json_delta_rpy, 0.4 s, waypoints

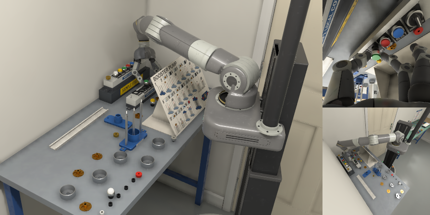R 502 -461 957, -15 27 -95, -93 -37 5, 23, tips 0 -25 176, 30 94 176, 0 21 178, -30 95 176. Base. Camera 139 1292 1903, 13 -84 -53, -98 -19 6

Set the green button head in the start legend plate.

{"arm": {"position": {"x": 0.3, "y": 0.9, "z": -3.4}, "rotation": {"roll": -0.3, "pitch": -0.8, "yaw": 0.0}, "grip": 0.05, "thumb": {"thumb_x": 0.0, "thumb_y": 9.0, "thumb_z": -2.5}, "index": {"index_x": 0.0, "index_y": -0.1, "index_z": 0.1}, "middle": {"middle_x": 0.0, "middle_y": -15.0, "middle_z": -5.1}, "ring": {"ring_x": 0.0, "ring_y": -0.1, "ring_z": 0.0}}, "base": {"forward": -0.1, "left": 0.0, "turn_left": 0.0}}
